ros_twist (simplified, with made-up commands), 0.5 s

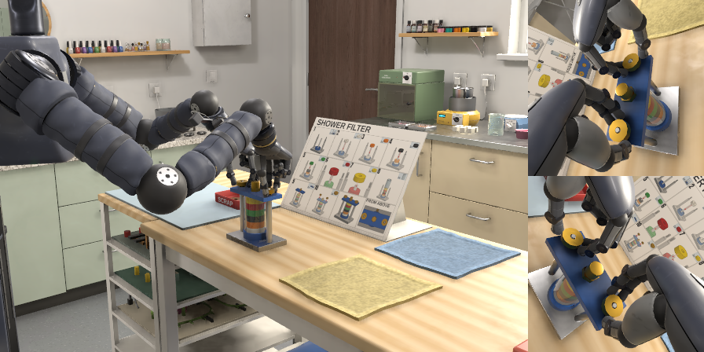R 576 -49 1000, 0 -1 -100, 55 83 -1, 26, tips 13 27 123, 23 68 125, 6 68 125, -9 40 61, -21 40 55. L 527 51 1000, -1 0 -100, -88 48 1, 27, tips 15 -26 124, 23 -69 125, 6 -68 125, -9 -40 61, -21 -40 55. Base. Camera 290 -1450 1370, 19 96 -23, 98 -20 -2

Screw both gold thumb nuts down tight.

right_twist: {linear: {x: 0.000, y: 0.001, z: 0.001}, angular: {x: 0.01, y: -0.01, z: 0.82}}
right_gripper: {position: 0.006}
right_thumb: {thumb_x: 0.008, thumb_y: 0.042, thumb_z: -0.011}
right_index: {index_x: -0.002, index_y: -0.020, index_z: -0.004}
right_middle: {middle_x: 0.000, middle_y: -0.021, middle_z: -0.006}
right_ring: {ring_x: 0.000, ring_y: 0.002, ring_z: 0.002}
right_little: {little_x: 0.001, little_y: 0.001, little_z: 0.000}
left_twist: {linear: {x: 0.002, y: 0.001, z: 0.000}, angular: {x: 0.00, y: -0.02, z: 0.83}}
left_gripper: {position: 0.007}
left_thumb: {thumb_x: 0.004, thumb_y: -0.045, thumb_z: -0.012}
left_index: {index_x: 0.000, index_y: 0.021, index_z: -0.005}
left_middle: {middle_x: -0.002, middle_y: 0.019, middle_z: -0.007}
left_ring: {ring_x: -0.001, ring_y: 0.000, ring_z: 0.002}
left_little: {little_x: 0.001, little_y: 0.000, little_z: 0.001}
cmd_vel: {linear: {x: 0.000, y: 0.000}, angular: {z: 0.000}}
